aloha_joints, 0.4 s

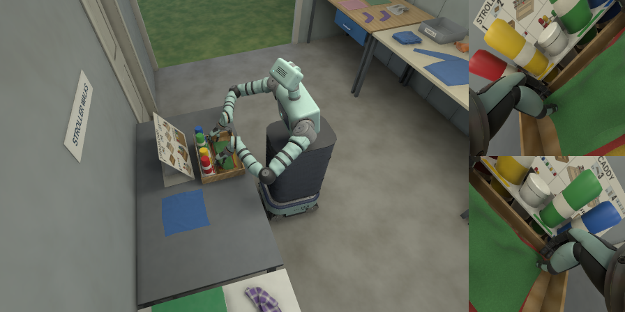R joints 67 44 -59 108 64 -99 102, 551 -94 57, 3 0 -100, 100 2 3, 13, tips 13 27 104, 18 53 105, 3 53 105. L joints 68 45 -60 108 65 -101 106, 547 103 54, 2 0 -100, -100 -2 -2, 14, tips 13 -27 104, 18 -53 105, 3 -54 105. Torso joints 198. Base. Camera 610 1137 1356, -9 -63 -77, -97 22 -7
[1.184, 0.778, -1.046, 1.889, 1.140, -1.765, 1.853, 0.17, 0.013, -0.027, 0.104, 0.018, -0.053, 0.105, 0.003, -0.054, 0.105, 1.172, 0.776, -1.023, 1.881, 1.123, -1.724, 1.779, 0.16, 0.013, 0.027, 0.104, 0.018, 0.053, 0.105, 0.003, 0.053, 0.105, 0.198, 0.000, 0.000, 0.000]

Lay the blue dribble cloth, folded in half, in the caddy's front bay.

[1.176, 0.779, -1.049, 1.899, 1.102, -1.758, 1.860, 0.26, 0.013, -0.022, 0.105, 0.018, -0.057, 0.106, 0.004, -0.057, 0.106, 1.165, 0.778, -1.025, 1.891, 1.087, -1.715, 1.785, 0.27, 0.013, 0.021, 0.104, 0.018, 0.056, 0.105, 0.004, 0.056, 0.105, 0.198, 0.000, 0.000, 0.000]
